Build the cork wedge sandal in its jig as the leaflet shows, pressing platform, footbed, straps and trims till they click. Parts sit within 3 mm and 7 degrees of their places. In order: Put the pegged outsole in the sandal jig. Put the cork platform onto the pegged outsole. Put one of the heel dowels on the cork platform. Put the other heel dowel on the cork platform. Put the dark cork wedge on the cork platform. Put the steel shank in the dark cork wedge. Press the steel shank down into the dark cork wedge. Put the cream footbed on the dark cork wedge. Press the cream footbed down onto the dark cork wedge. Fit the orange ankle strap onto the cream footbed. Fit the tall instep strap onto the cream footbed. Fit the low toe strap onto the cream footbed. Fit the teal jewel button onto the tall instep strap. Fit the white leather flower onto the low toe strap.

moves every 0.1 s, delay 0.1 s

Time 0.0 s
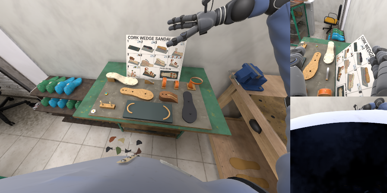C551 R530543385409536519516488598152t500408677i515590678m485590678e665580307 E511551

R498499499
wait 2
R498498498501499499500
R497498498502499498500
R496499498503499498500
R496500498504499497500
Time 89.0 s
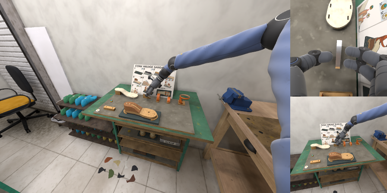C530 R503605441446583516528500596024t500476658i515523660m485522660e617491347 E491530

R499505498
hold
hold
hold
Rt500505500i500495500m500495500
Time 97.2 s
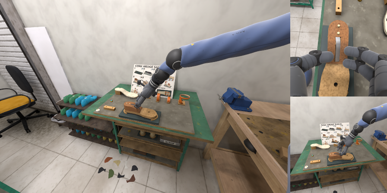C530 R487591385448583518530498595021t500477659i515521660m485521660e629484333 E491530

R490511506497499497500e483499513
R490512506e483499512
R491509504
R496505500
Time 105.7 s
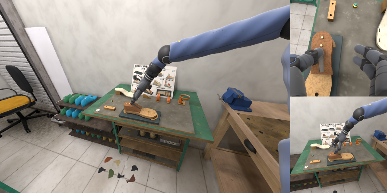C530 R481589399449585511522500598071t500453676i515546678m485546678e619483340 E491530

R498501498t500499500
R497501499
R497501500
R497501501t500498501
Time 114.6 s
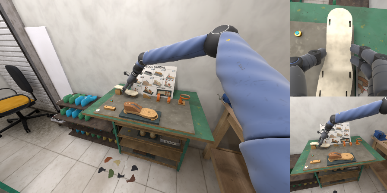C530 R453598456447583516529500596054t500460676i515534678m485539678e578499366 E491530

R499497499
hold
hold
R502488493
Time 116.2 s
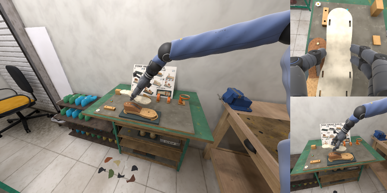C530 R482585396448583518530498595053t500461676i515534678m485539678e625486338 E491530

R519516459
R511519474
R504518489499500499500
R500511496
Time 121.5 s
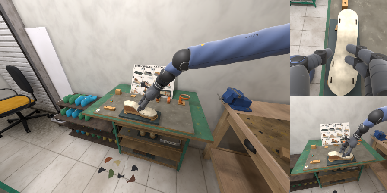C530 R492591376447583517529500596030t500474676i515526678m485526677e639490330 E491530

R499505499t500511497i500491498m500491498
R499505499t500497503i500501502m500501502
R500504499t500504499i500496499m500497499
R499503499t500494502i500503501m500502501
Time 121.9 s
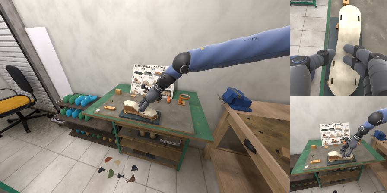C530 R492594376447583516529500596018t500480675i515521677m485521677e639491331 E491530

R498504499t500496501m500501501
R498506499m500502502
R498508499
R497510499m500504503
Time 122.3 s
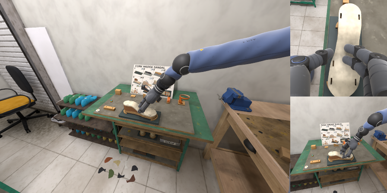C530 R492595377447583517529499596022t500476676i515522678m485519676e638492332 E491530

R497511499m500505503
R496511498m500506504
R496511498m500508505
Rm500509506
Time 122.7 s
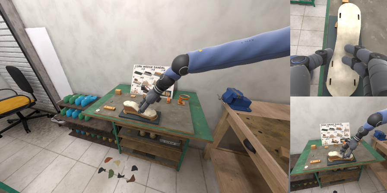C530 R492596377448583518529498596022t500476676i515522678m485519674e637492333 E491530

Rm500510507
hold
R497509498m500512508
R498502497m500513508
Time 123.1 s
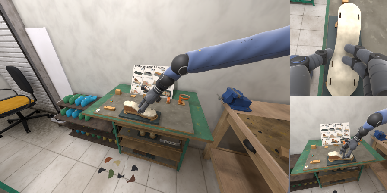C530 R492596377448584518529498596022t500476676i515522678m485518675e637491333 E491530

R498494497m500514508
R499487498m500514506e506499493
R500484499m500510503
R500487498m500496497
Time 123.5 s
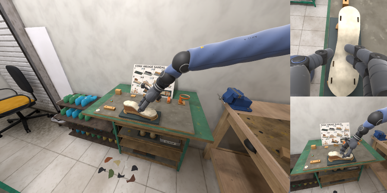C530 R492591376447583517529499596029t500476676i515522678m485532683e639489330 E491530

Rm500492495
Rm500492496
R499499499m500496498
R500497499500501499500t500496500i500505500m500503499
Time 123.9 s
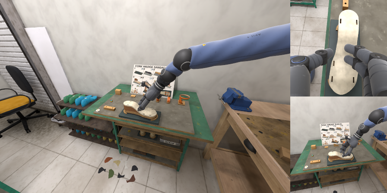C530 R492590376447583516529500596025t500476677i515522678m485524679e639489330 E491530

R504490501499505498500t500487500i500513500m500512499
R509483504498511496500t500480500i500521501m500520500
R518480508498521494500t500478500i500522500m500521500
R525482511498529493500i500515500m500515500e488471485
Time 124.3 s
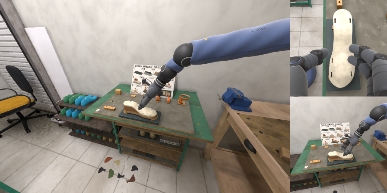C530 R497585378455586522545500589060t500458677i515541678m485541678e637484326 E491530

R530485513500535494500e485469485
R532488515502538495500e485476491
R534491516503540499500e493494501
R535494516504539503500
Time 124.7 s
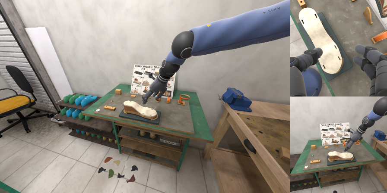C530 R512580386476588542584497554076t500450677i515548678m485548678e634475323 E491530

R536495517504538507500
R537495517503537510500
R537496517500536513500e513507493
R537497518499536515500e518510492
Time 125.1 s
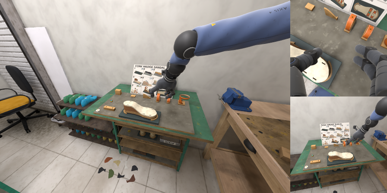C530 R528578394489584553599511502076t500450677i515548678m485548678e637477320 E491530

R537498518498535516500e520514492
R537499518498535517500e521517493
R537499518499535517500e521518493
R537500518498534517500e520518493
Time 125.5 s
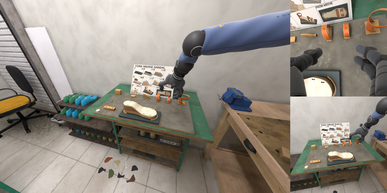C530 R544578402496584554581534453076t500450677i515548678m485548678e646483316 E491530

R535500518494533517500
R534500518489532517500
R533502517485531515500
R532502517483531513500e500507506
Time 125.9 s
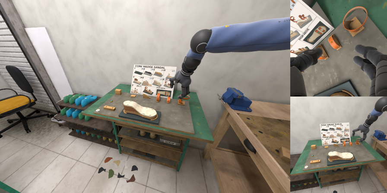C530 R560579410498591542540540417076t500450677i515548678m485548678e652490315 E491530

R531502518481531510500e489495510
R530504517480532508500e482493516
R528506516480530505500e478497523
R525509514482526502500e476501527
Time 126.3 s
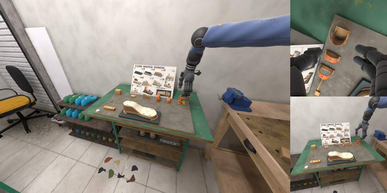C530 R573582417499599515493515401076t500450677i515548678m485548678e646488321 E491530

R518511511486520500500e478502524
R511511506491513498500
R505506501496506498500
hold
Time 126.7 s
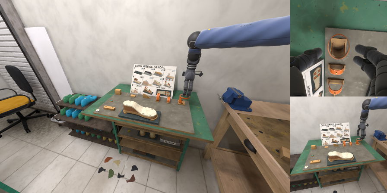C530 R579586420500600500472500404076t500450677i515548678m485548678e639488328 E491530

hold
hold
hold
hold
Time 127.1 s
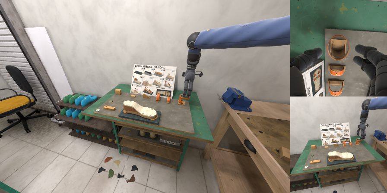C530 R579586420501600500472501404076t500450677i515548678m485548678e639488328 E491530

R499506499
R499513499500499500500
R500516500
R500515500
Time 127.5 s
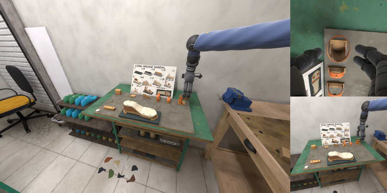C530 R579591420501600500473500404076t500450677i515548678m485548678e639490329 E491530

R499512499
R499508498
R499503498
hold
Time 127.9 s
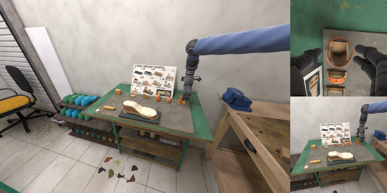C530 R579596420501600500473500404076t500450677i515548678m485548678e640493330 E491530

hold
Rt500504500i500496500m500496500
Rt500505500i500495500m500495500
Rt500505500i500495500m500495500
Rt500505500i500495500m500495500
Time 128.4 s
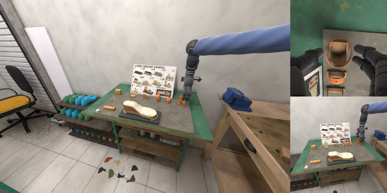C530 R579596420501600500473500404068t500454677i515544678m485544678e640493330 E491530

Rt500505500i500495500m500495500
Rt500505500i500495500m500495500
Rt500501500i500495500m500495500
Rt500506499
Rt500518496i500488498m500488498
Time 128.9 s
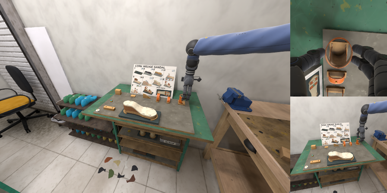C530 R579596420501600500473500404061t500456677i515540678m485540678e640493330 E491530

Rt500530491i500480495m500480495
Rt500531490i500477494m500477494
Rt500531490i500475493m500475493
hold
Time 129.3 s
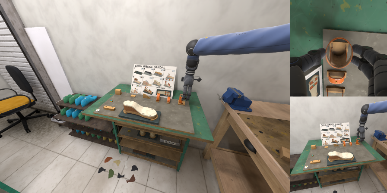C530 R579596420501600500473500404057t500460676i515540678m485540678e640493330 E491530

hold
R499496499i500475494m500475494
R499493499
R499489499
R499488499
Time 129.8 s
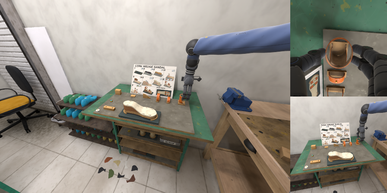C530 R579594420501600500473501404057t500460676i515540678m485540678e640492330 E491530

R499487498
R499488498e499496498
R499490499e498496499
R499493499500500500500e499498500
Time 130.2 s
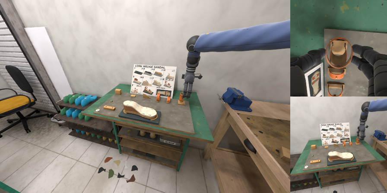C530 R579590420501600500473501404057t500460676i515540678m485540678e639490329 E491530

hold
hold
R499498499
hold
hold
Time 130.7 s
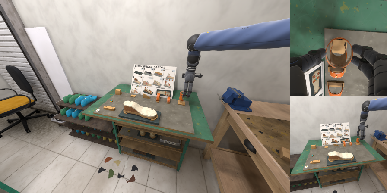C530 R579589420500600500473500404057t500460676i515540678m485540678e639489329 E491530

hold
R496487498
R490476496e490483496
R476467492e480471494
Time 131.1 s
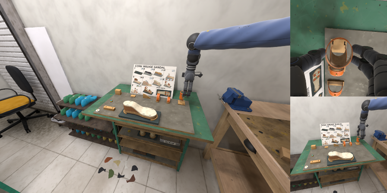C530 R577584419500600500473500404057t500460676i515540678m485540678e637486327 E491530

R462464487e476472498
R450467485e472474501
R445474484e467471501
R443480483e467476503
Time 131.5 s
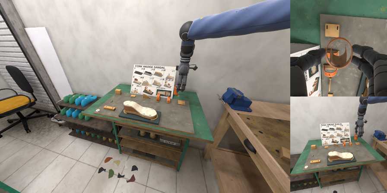C530 R558572414501600501473501404057t500460676i515540678m485540678e625472327 E491530

R441483481e470484507
R440486481e472490510
R441488482499501501500e471492512
R440491482e469494513
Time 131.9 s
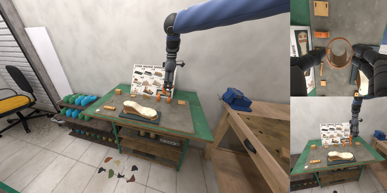C530 R534566407501600500472501404057t500460676i515540678m485540678e612466330 E491530

R440493482e468495513
R440494481e467496513
R440495481e465496513
R439498481e463498514
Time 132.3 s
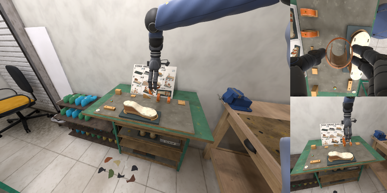C530 R508564399501600500472500404057t500460676i515540678m485540678e597462334 E491530

R439500482e462500515
R440502482499500501500e461502515
R442505482e461504515
R451509484e467507514
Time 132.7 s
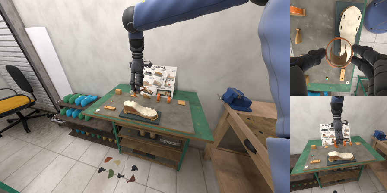C530 R483565392501600499472500404057t500460676i515540678m485540678e579461340 E491530

R462512488e475509513
R478515493
R490515496
R498509498
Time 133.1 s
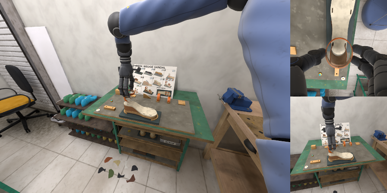C530 R472572389501600499472499404057t500460676i515540678m485540678e572464344 E491530

hold
R499498499
hold
R499499499
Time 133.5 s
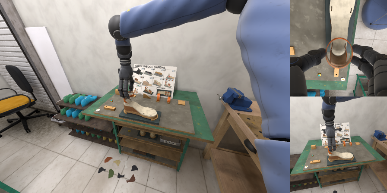C530 R472572389501600499472499404057t500460676i515540678m485540678e572465345 E491530

R500501499
R500502499500501501500
R499502499
R499501499
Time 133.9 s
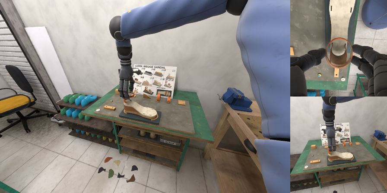C530 R472573389500600499471499404057t500460676i515540678m485540678e573466345 E491530

R499501499
R499502499
R499502499
R499502498
